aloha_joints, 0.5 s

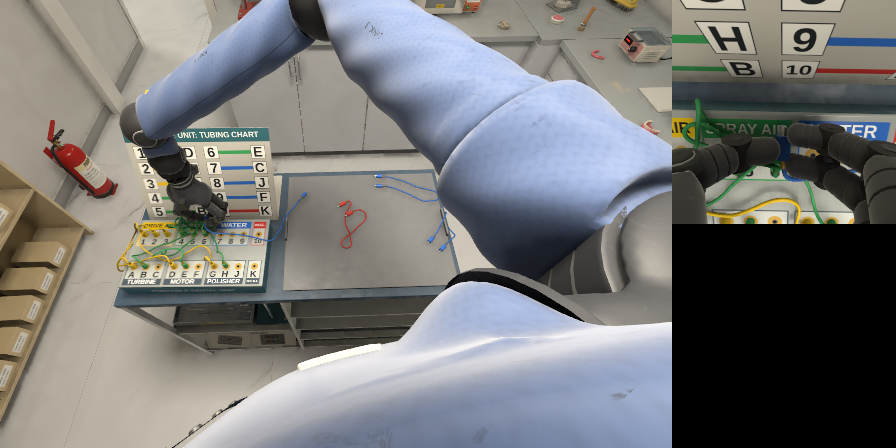R joints 88 6 -119 84 -61 0 -74, 744 99 96, 0 0 -100, -45 -89 0, 5, tips 0 -15 158, 15 12 160, -15 12 160. Torso joints 920. Base. Head -25 58. Camera 122 -32 900, 47 -22 -85, -43 -90 0
[1.529, 0.100, -2.071, 1.473, -1.066, 0.003, -1.286, 0.03, 0.000, -0.015, 0.158, 0.015, 0.012, 0.160, -0.015, 0.012, 0.160, 0.920, 0.000, 0.000, 0.000, -0.441, 1.017]

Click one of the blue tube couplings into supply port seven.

[1.541, 0.104, -2.063, 1.482, -1.077, 0.011, -1.282, 0.00, 0.000, -0.006, 0.153, 0.015, 0.005, 0.156, -0.015, 0.005, 0.156, 0.920, 0.000, 0.000, 0.000, -0.439, 1.017]
